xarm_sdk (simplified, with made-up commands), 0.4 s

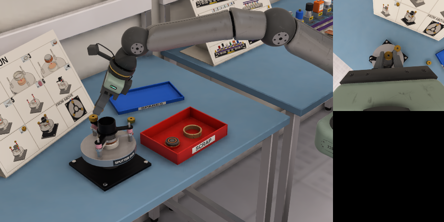R 702 -419 1049, 35 -36 -87, -71 -70 0, 24. Base. Camera 1445 669 1810, -58 -63 -51, -73 68 -2
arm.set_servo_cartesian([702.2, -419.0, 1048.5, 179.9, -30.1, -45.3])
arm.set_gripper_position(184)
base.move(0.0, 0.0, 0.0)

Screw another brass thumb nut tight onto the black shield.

arm.set_servo_cartesian([747.0, -367.3, 1029.9, 179.9, -30.1, -45.2])
arm.set_gripper_position(0)
